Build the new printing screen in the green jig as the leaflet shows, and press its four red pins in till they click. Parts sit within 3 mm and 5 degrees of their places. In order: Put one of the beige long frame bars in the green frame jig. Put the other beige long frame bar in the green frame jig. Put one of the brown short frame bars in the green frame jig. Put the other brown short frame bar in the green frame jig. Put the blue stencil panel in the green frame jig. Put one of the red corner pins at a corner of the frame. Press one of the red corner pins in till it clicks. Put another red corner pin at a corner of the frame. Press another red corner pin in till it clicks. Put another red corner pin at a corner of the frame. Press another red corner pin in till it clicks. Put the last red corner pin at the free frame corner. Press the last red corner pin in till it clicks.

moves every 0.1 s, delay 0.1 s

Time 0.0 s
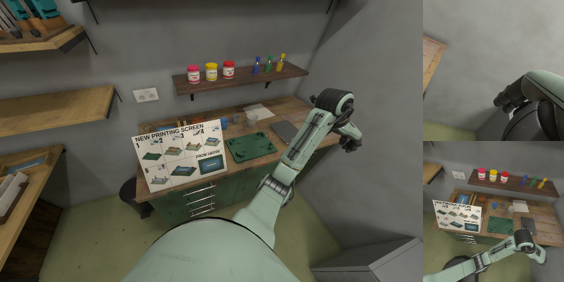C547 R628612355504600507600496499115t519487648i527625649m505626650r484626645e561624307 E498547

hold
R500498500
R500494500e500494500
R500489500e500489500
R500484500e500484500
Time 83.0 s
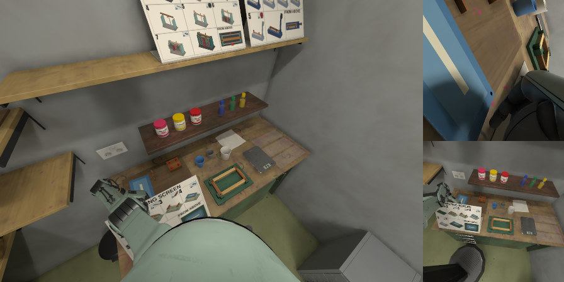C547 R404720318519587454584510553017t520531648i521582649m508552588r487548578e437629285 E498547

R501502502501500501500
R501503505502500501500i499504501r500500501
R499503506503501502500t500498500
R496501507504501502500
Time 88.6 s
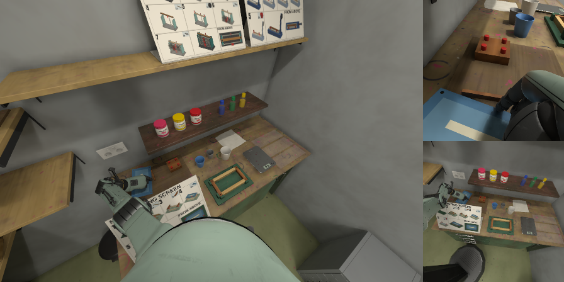C547 R385720361474590534593513535074t520493649i519620650m508552590r487548580e439630286 E498547

R500504500499500500500t499510502i500492502m500499496r500500496
R500504500t499512502i500491502
Rt499510502i500492502m500500496r500500496
Rt499508501m500500496r500500497
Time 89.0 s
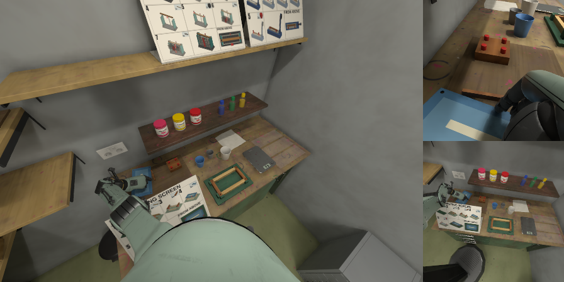C547 R385720361474590534593513535070t520495649i520617651m508552587r487548578e437629286 E498547

Rt499510501i500491502m500500496r500500497
Rt499523501i500478502m500500496r500500497
Rt500536499i501464501m500500496r500501497
Rt500535499i501464501m500500496r500501497
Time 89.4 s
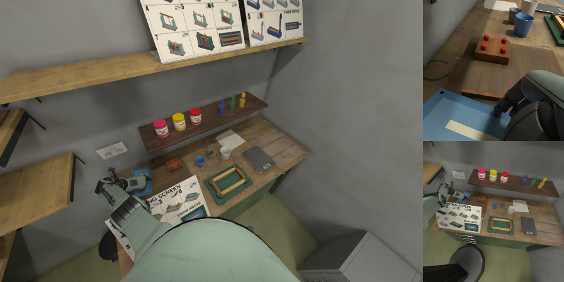C547 R385720361474590534593514534062t521502650i521614652m508552582r487548574e438629286 E498547

Rr500501497
Rm500501497r500501497
hold
Rr500501498
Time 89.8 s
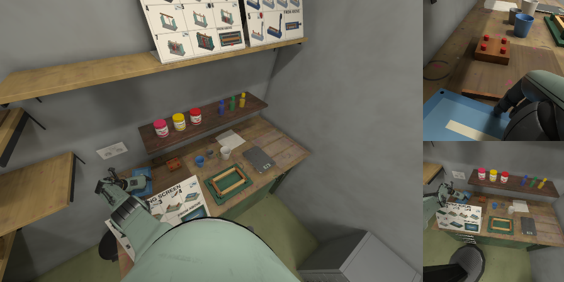C547 R385720361474590534593513535061t522502650i521613652m508552578r487550569e438629286 E498547

hold
Rm500501499r500501499
R500502500
R500499500
R499494500
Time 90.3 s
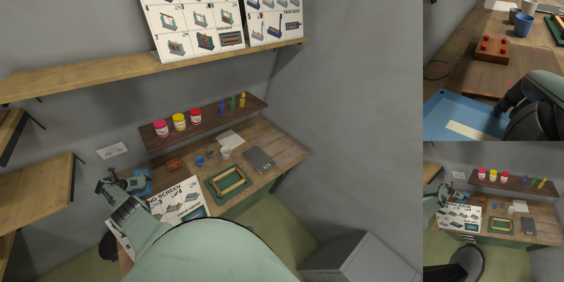C547 R385720361474591534593513535062t522502650i521613652m508554576r486551567e438630286 E498547

R498489500
R497485501499500500500
R497482501498499499500
R500477501496497498500
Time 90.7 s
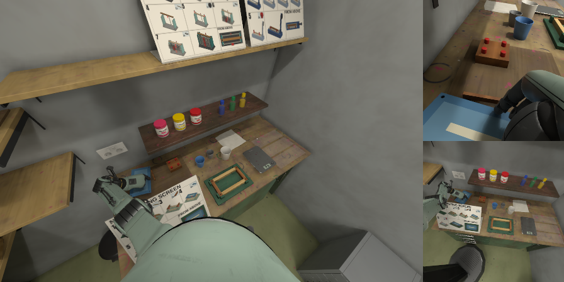C547 R384716361474591533593514534062t521502650i520613652m508554576r486551567e440632285 E498547

R506475500494495498500
R513476500494494498500
R519477499494493498500
R522479499495492498500
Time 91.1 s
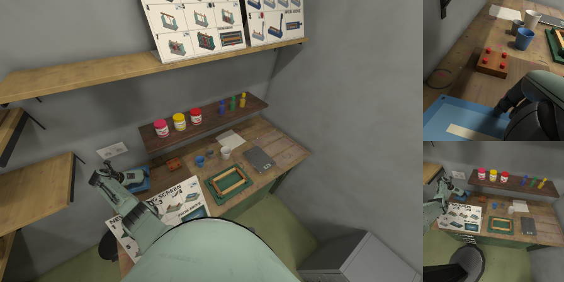C547 R386707361475593526591514539062t521502650i520613652m508554576r486551567e446638283 E498547

R527481500496491498500
R531482500496491498500
R536483501496490499500
R541484502497488500500
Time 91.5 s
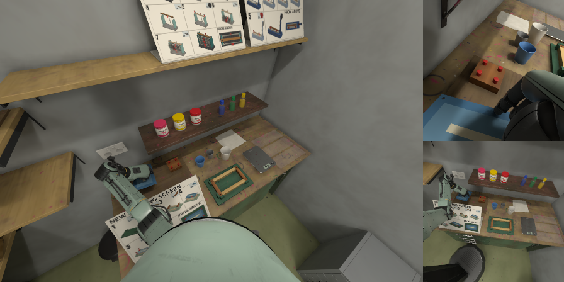C547 R398697360475596514585514550062t521502650i520613652m508554576r486551567e456647281 E498547

R547485503497487500500
R550487504498486500500
R552490505499485500500
R553493505500484501500
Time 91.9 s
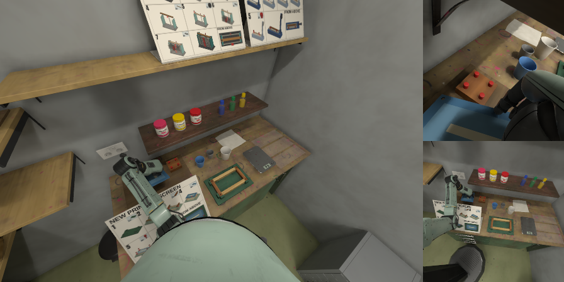C547 R418690362473596505574517565062t521502650i520613652m508554576r486551567e471656277 E498547

R553494506500484501500
R553496506501485501500
R553498506502485502500
R553500506502484502500
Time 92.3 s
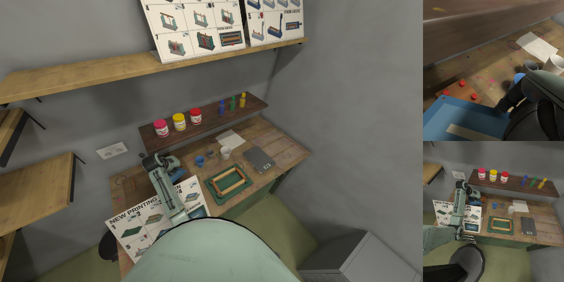C547 R441687364471596498555519581062t521502650i520613652m508554576r486551567e487662272 E498547

R553501506502484502500
R552502505503485502500
R551503505503485503500
R551505505503485503500
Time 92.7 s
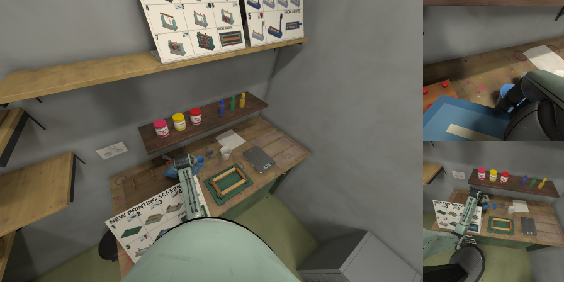C547 R464687367468595493533518593062t521502650i520613652m508554576r486551567e499665266 E498547

R551507505504485503500
R551509504504485503500
R552510503504485502500
R552510503504484502500
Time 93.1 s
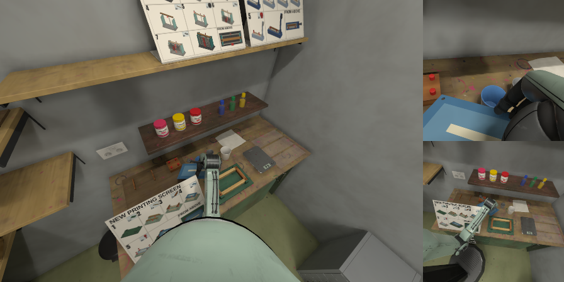C547 R486690369465593490509514599062t521502650i520613652m508554576r486551567e506665264 E498547

R551512502503484503500
R552514501503484503500
R552516500503484503500
R550517499503484504500
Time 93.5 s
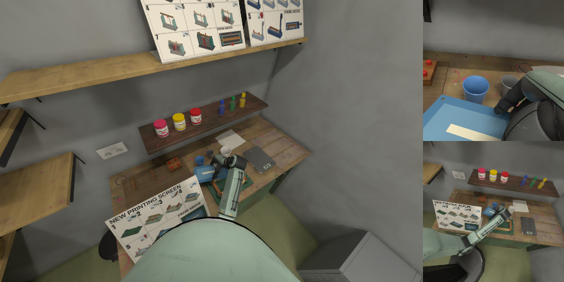C547 R509695370463592486483508598062t521502650i520613652m508554576r486551567e514664270 E498547

R548519497503484504500
R543520496502485504500
R535519495501486503500
R523516495501488502500
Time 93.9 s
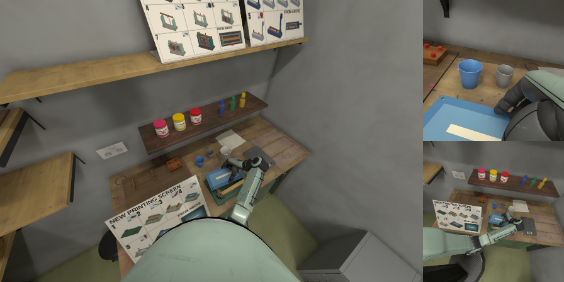C547 R530704369460590480460502592062t521502650i520613652m508554576r486551567e526658280 E498547

R512513496500491502500
R505507497
R501502499500499500500
hold
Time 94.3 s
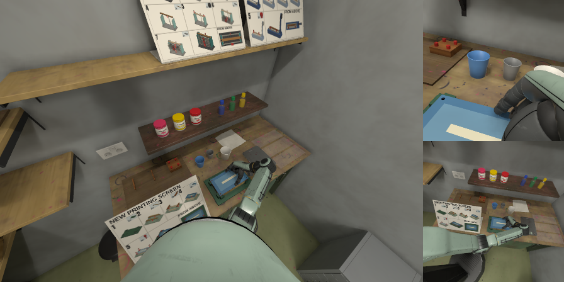C547 R537709367460588475448500585062t521502650i520613652m508554576r486551567e533654286 E498547

hold
R501502503498499503500
R501504504497499506500
R501504503
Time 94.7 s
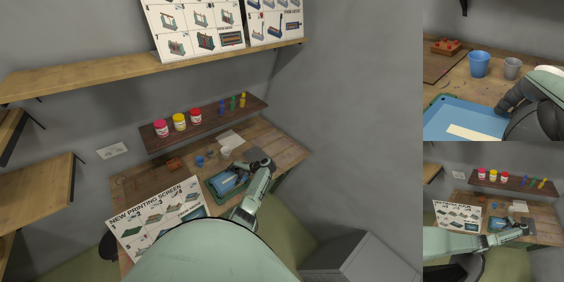C547 R537710368459587474447500585062t521502650i520613652m508554576r486551567e534653288 E498547

R501504501499500501500
R500505500
R500505500
R499504499
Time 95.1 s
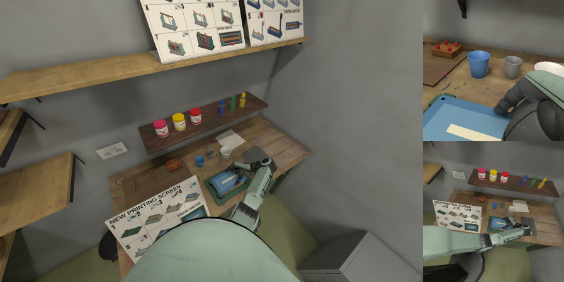C547 R537712368455585472447500585062t521502650i520613652m508554576r486551567e536651290 E498547

R499502499
R499502500
R500503500500500501500
hold
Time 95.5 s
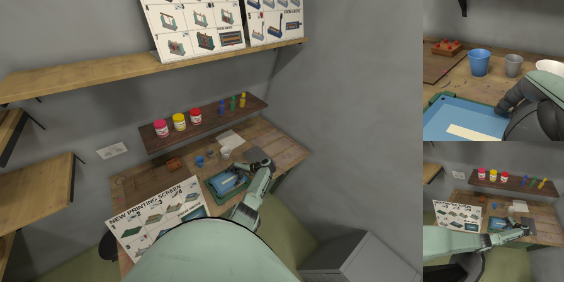C547 R537713368456585472447500585062t521502650i520613652m508554576r486551567e536651290 E498547

hold
hold
Rt500532499i502468501m500500501r500500501
Rt499515501i500484502m500499506r500498505
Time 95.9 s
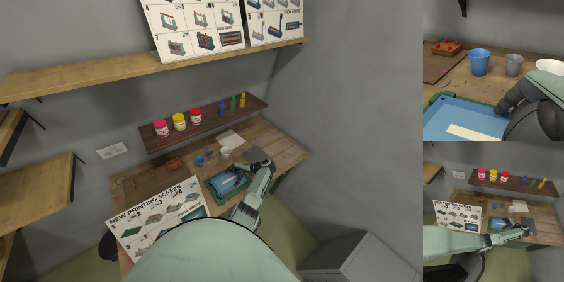C547 R537714368455585472447500585062t521502650i520613652m508554576r486551567e537651291 E498547

Rt498497500i499501500m500501509r500497508
R499499500t498491498i499507498m500499511r500499507
R500497500t498490498i499508498m500499509r500499507
R500495500t499492498i500509497r500500505
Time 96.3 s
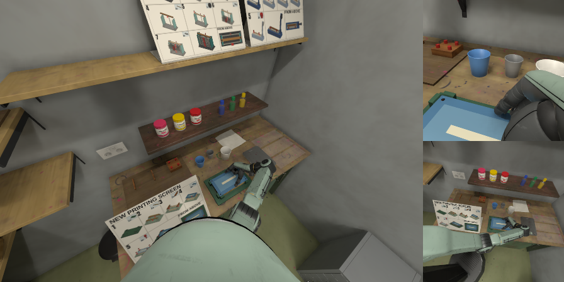C547 R537714368455585472447499585064t520500650i520612652m508554584r487549574e537651291 E498547

R499489500501500500500i500504499r500499504
R496482500504500498500
R492477500507500496500
R488473500508501496500
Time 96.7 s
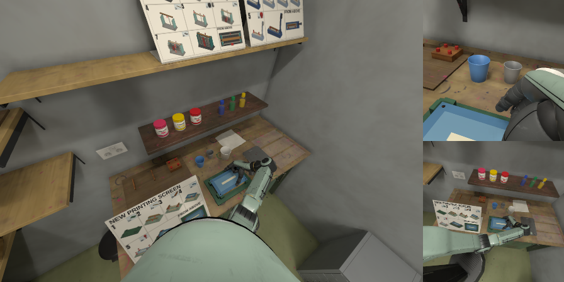C547 R536709368456586475447498585074t519492648i519619650m508552590r487548580e535652288 E498547

R485470499508501496500
R485466496504500496500
R486465494499500497500
R490470494495499499500
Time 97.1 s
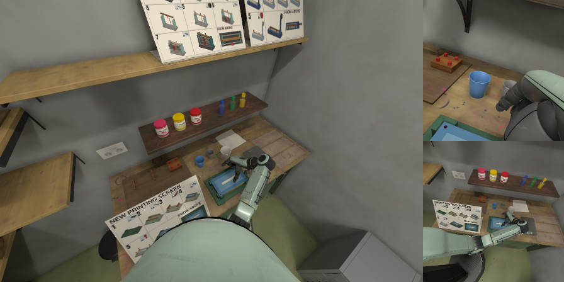C547 R530693368463592484447493585075t519492648i519620650m508552590r487548580e529658281 E498547

R494479494492499501500
R498488497
hold
hold
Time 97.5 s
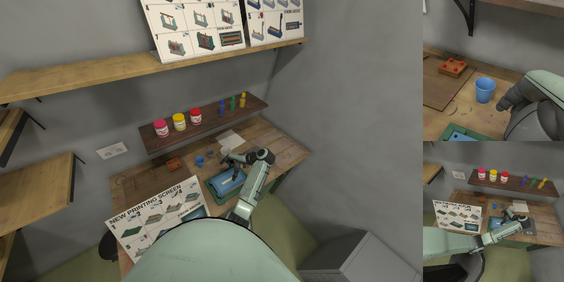C547 R528686366463590478447499585075t519492648i519620650m508552590r487548580e528657283 E498547

hold
R499500500
R498500501500499500500
R499500501 B500500499
B500500497
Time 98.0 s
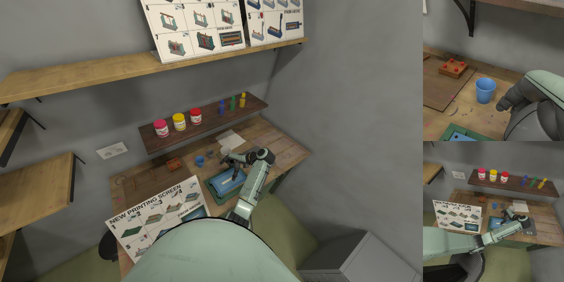C547 R528686366463590477446499584075t519492648i519620650m508552590r487548580e528657283 E498547

R499500500 B500500496
R498500500 B499500496
R497500501 B499500495
R496500501500499500500 B500500495
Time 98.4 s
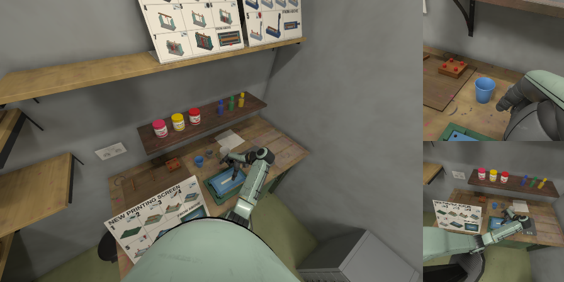C547 R527686366463590477446499584075t519492648i519620650m508552590r487548580e528657283 E498547

R495500501 B500500494
R494500502500499500500 B499500493
R494500502500499500500 B499500492
R494499501500499500500 B499500492
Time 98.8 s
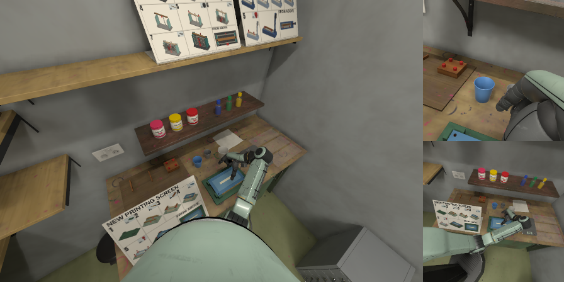C547 R525686366464590476445499583075t519492648i519620650m508552590r487548580e527657283 E498547

R493500501500498500500 B499500491
R491500502500498500500 B499500491
R490500503500498500500 B499500490
R490500503 B499500489
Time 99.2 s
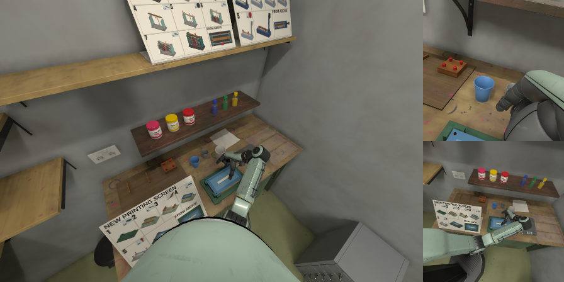C547 R522686367464590476443500582075t519492648i519620650m508552590r487548580e526657285 E498547

R491500502500498500500 B499500488
R490500502500498500500 B499500487
R488500502500498500500 B499500487
R487500502500498500500 B499500487
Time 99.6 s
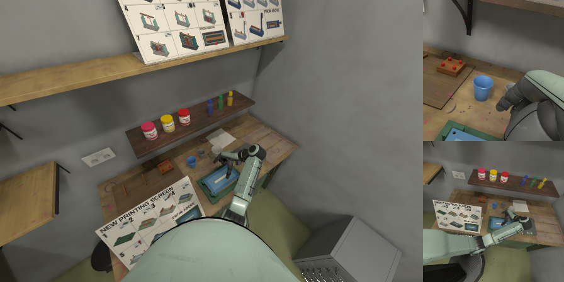C547 R518686368465590474440500580075t519492648i519620650m508552590r487548580e525657285 E498547

R486500503500497500500 B499500486
R486500503500497500500 B499500485
R486500502500497501500 B498500484
R486500502500497501500 B498500484
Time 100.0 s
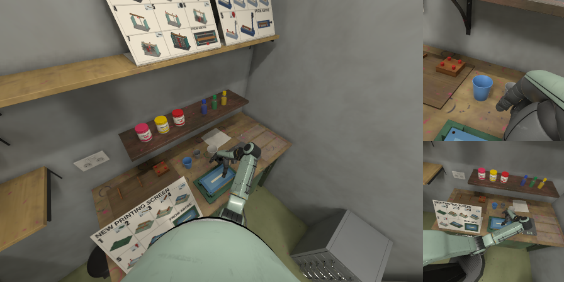C547 R512686369466590473437500578075t519492648i519620650m508552590r487548580e523657286 E498547

R485499502500497500500 B499500483
R483499502500497500500 B499500483
R482500502500497500500 B498500482
R482500502500497500500 B498500482
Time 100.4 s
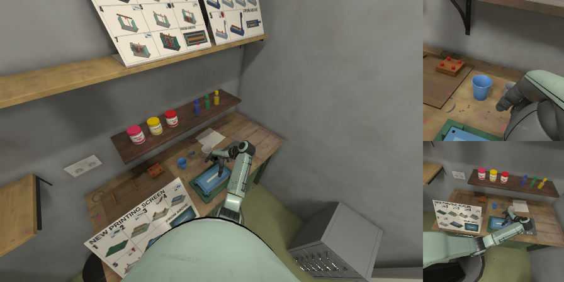C547 R505686370467590471433500575075t519492648i519620650m508552590r487548580e520656288 E498547

R482500501501497500500 B498500481
R481500501501496500500 B498500481
R481500501500496500500 B498500480
R480500501500496501500 B499500480
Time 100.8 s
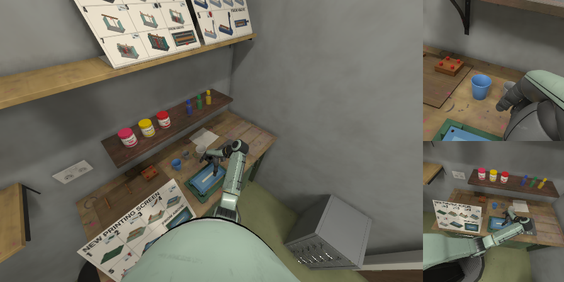C547 R497686370469590470429500571075t519492648i519620650m508552590r487548580e518656289 E498547

R480500501500496501500 B498500479
R479500500500496500500 B498500479
R479500499500496500500 B498500478
R478499499500496500500 B498500478
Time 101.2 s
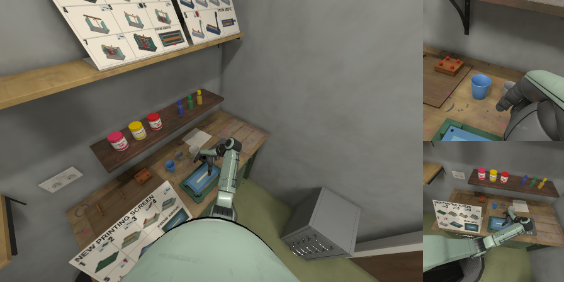C547 R488686370471590468425500566075t519492648i519620650m508552590r487548580e515656290 E498547

R478500499500496500500 B498500478
R478500499500496500500 B498500478
R477500499500496501500 B498500477
R477499498500496501500 B498500476
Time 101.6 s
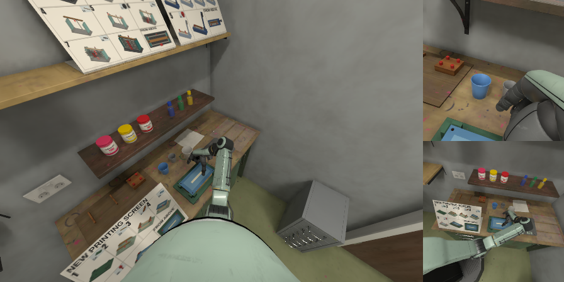C547 R478686370474590466421500561075t519492648i519620650m508552590r487548580e511656291 E498547

R477499497500496500500 B498500476
R476500497500495500500 B498500476
R476500497500495500500 B498500476
R475500496500496500500 B497500476
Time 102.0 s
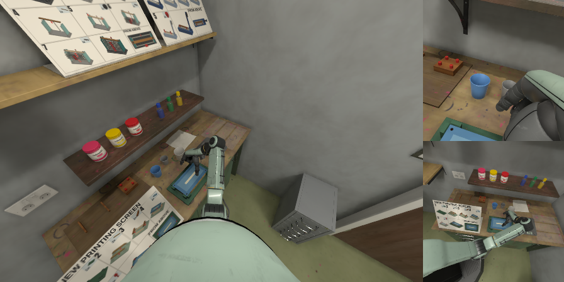C547 R468686368476590464417500555075t519492648i519620650m508552590r487548580e507655292 E498547

R475500495500496501500 B497500476
R476500494500495501500 B498500476
R476500494500495500500 B498500475
R476500494500495500500 B498500475
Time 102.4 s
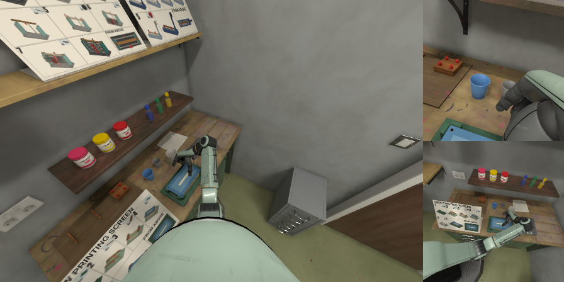C547 R457686366478590462413500549075t519492648i519620650m508552590r487548580e503655293 E498547

R476500494500495500500 B498500475
R475500493500495501500 B498500475
R475499492500495501500 B497500475
R476499492501495500500 B497500475
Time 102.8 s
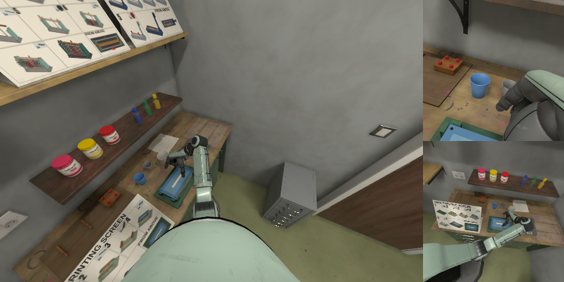C547 R446686363481590460409500542075t519492648i519620650m508552590r487548580e498654293 E498547

R476500492501496500500 B498500475
R476500491500496500500 B498500475
R476500491499495500500 B498500475
R476500490500495501500 B497500475
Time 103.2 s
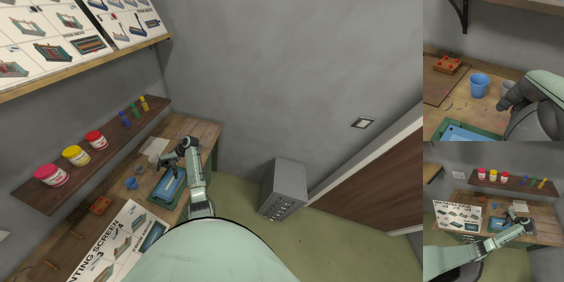C547 R436686359485590460407500536075t519492648i519620650m508552590r487548580e494654294 E498547

R477500489500495501500 B497500475
R477499488500495500500 B498500475
R477499489500495500500 B498500475
R477501489500495500500 B498500476
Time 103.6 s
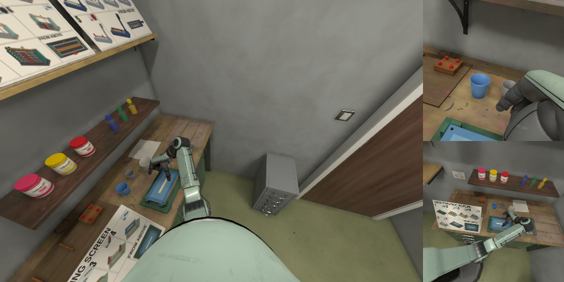C547 R425686354488590458404500528075t519492648i519620650m508552590r487548580e489653294 E498547

R477500488500495501500 B498500476
R478499488500495501500 B498500476
R479499487500496500500 B497500476
R479500487500496500500 B497500476
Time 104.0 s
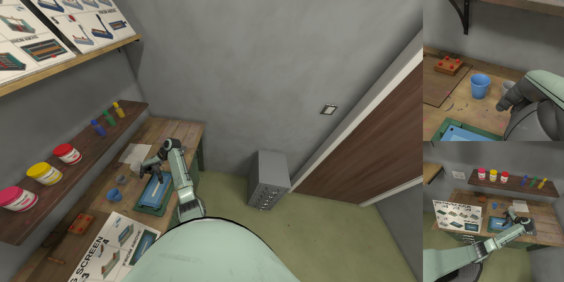C547 R417686349490590457402500521075t519492648i519620650m508552590r487548580e485652293 E498547

R480500486500495500500 B498500477
R480500486500495500500 B498500477
R480500487500496500500 B498500477
R481500487500496501500 B498500477
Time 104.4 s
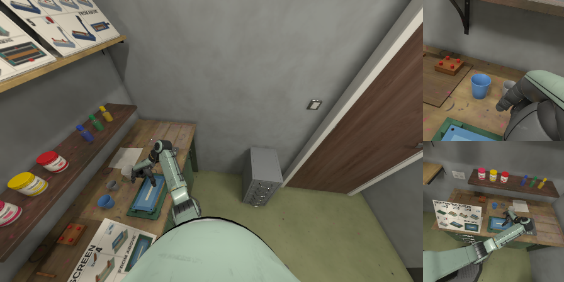C547 R407686342494590457401500513075t519492648i519620650m508552590r487548580e480651293 E498547

R481500486500495501500 B498500478
R482500485500495500500 B498500479
R482499485500496500500 B498500479
R482500486500496500500 B498500479
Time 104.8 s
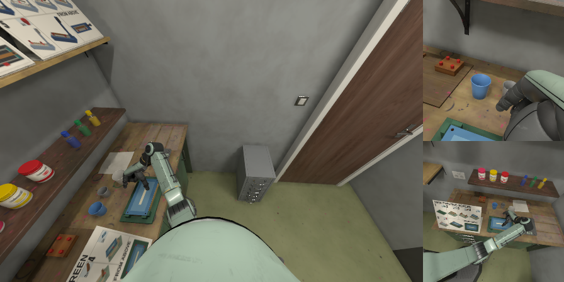C547 R399686337497590457400500507075t519492648i519620650m508552590r487548580e476650292 E498547

R484500486500496500500 B498500479
R485500486500496501500 B498500480
R485500485500496501500 B498500480
R485500485500496500500 B498500481
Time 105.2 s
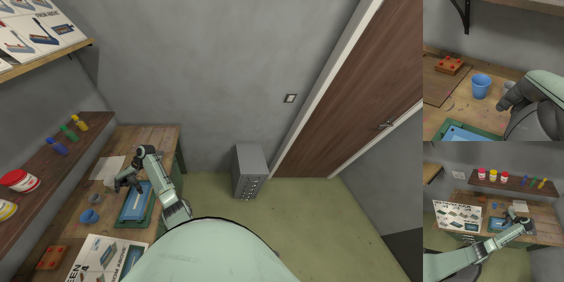C547 R392686330500590457400500500075t519492648i519620650m508552590r487548580e472650290 E498547

R485500486500496500500 B498500482
R486499486500497500500 B499500482
R486499486500497500500 B499500482
R488500487500496500500 B498500483
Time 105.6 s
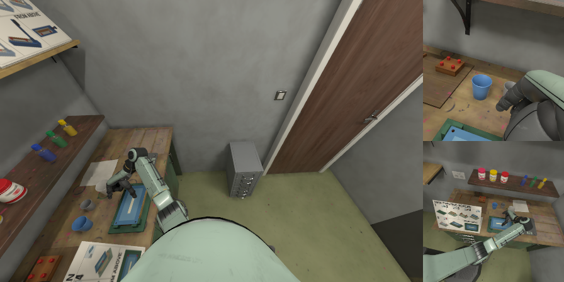C547 R385686323503590457400500494075t519492648i519620650m508552590r487548580e468649289 E498547

R488500487500496500500 B498500484
R488500486500497500500 B499500484
R489500486500497501500 B499500485
R490500488499497501500 B498500486
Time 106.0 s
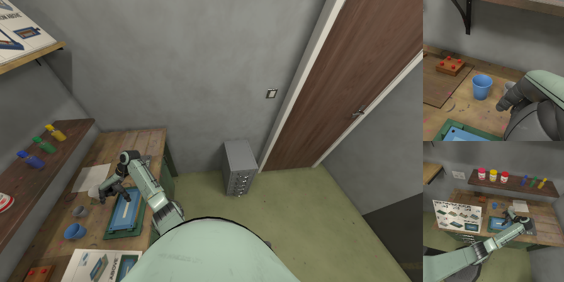C547 R379686317505590457401500488075t519492648i519620650m508552590r487548580e464648288 E498547

R491500488499497500500 B498500486
R491499488500497500500 B499500486
R491499489500498500500 B499500487
R491500489500498500500 B499500488
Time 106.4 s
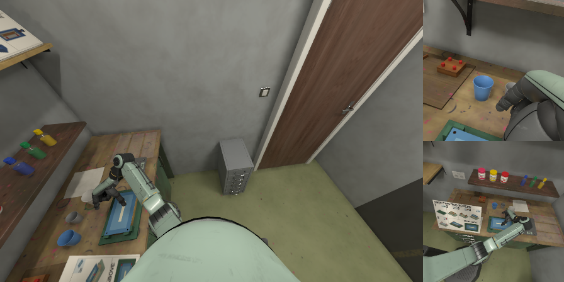C547 R375686311507590457401500483075t519492648i519620650m508552590r487548580e462647286 E498547

R492500489500497500500 B499500489
R493500490500497500500 B499500490
R493500490500498500500 B499500490
R494500491500498500500 B499500491
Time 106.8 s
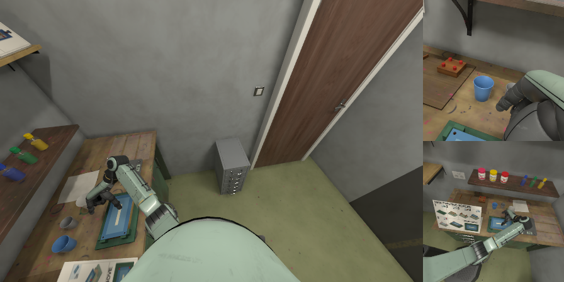C547 R372686306509590457402500479075t519492648i519620650m508552590r487548580e459647285 E498547

R495500492500498500500 B499500492
R495500492500498501500 B499500492
R495500492 B500500493
R496500493500499500500 B500500494
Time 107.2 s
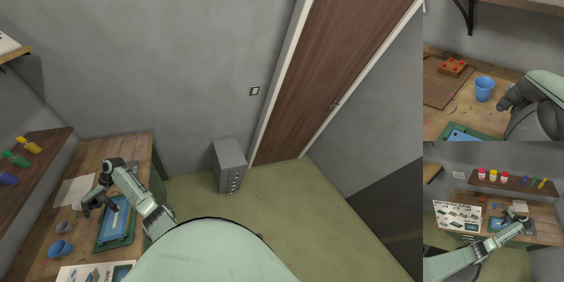C547 R370686303510590458403500477075t519492648i519620650m508552590r487548580e458646284 E498547

R496500494500498500500 B499500494
R497500495 B499500495
R497499495500499500500 B500500496
R497499495 B500500497
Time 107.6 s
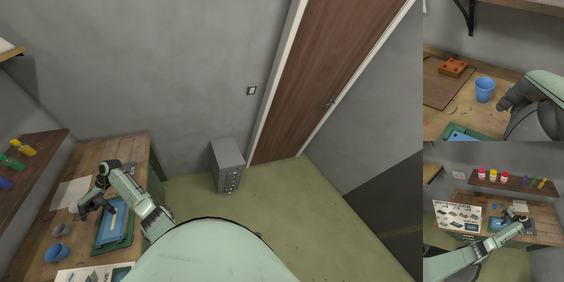C547 R368686300511590458403499474075t519492648i519620650m508552590r487548580e457646283 E498547

R498500496500499500500 B500500497
R499500497
R498500498
R498500498
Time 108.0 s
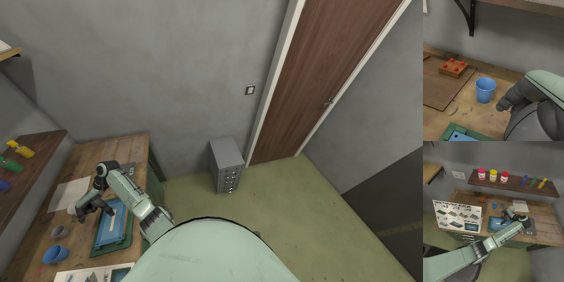C547 R367686298511590458404500473075t519492648i519620650m508552590r487548580e456646282 E498547

R499500497
hold
hold
R501500501500499500500
